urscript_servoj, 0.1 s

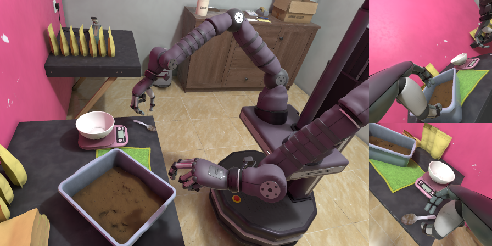R joints 10 38 17 90 -29 30 7, 694 -194 92, -17 12 -98, 96 26 -14, 28, tips 15 20 140, 24 64 140, 6 64 141, -9 32 71, -22 31 63. L joints 17 19 -5 123 -70 -43 24, 646 277 166, 49 -31 -82, -72 38 -58, 49, tips 15 -10 139, 23 -74 141, 7 -75 141, -9 -32 70, -22 -32 63. Torso joints 286. Camera 824 692 735, -27 -74 -61, -96 25 13
servoj([0.1754, 0.6622, 0.2959, 1.5661, -0.4994, 0.5248, 0.1173]) # right
rq_move(192) # right
set_thumb([0.015, 0.020, 0.140]) # right
set_index([0.024, 0.064, 0.140]) # right
set_middle([0.006, 0.064, 0.141]) # right
set_ring([-0.009, 0.032, 0.071]) # right
set_little([-0.022, 0.031, 0.063]) # right
servoj([0.2984, 0.3242, -0.0826, 2.1548, -1.2175, -0.7480, 0.4184]) # left
rq_move(145) # left
set_thumb([0.015, -0.010, 0.139]) # left
set_index([0.023, -0.074, 0.141]) # left
set_middle([0.007, -0.075, 0.141]) # left
set_ring([-0.009, -0.032, 0.070]) # left
set_little([-0.022, -0.032, 0.063]) # left
set_torso([0.286])

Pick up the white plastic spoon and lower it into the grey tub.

servoj([0.3015, 0.7530, 0.4737, 1.4565, -0.5113, 0.6483, -0.1437]) # right
set_thumb([0.015, 0.021, 0.140]) # right
set_index([0.023, 0.063, 0.141]) # right
set_little([-0.022, 0.032, 0.062]) # right
servoj([0.2979, 0.3820, -0.0995, 2.0738, -1.3731, -0.7511, 0.3291]) # left
rq_move(144) # left
set_index([0.024, -0.075, 0.140]) # left
set_middle([0.007, -0.074, 0.141]) # left
set_ring([-0.009, -0.032, 0.071]) # left
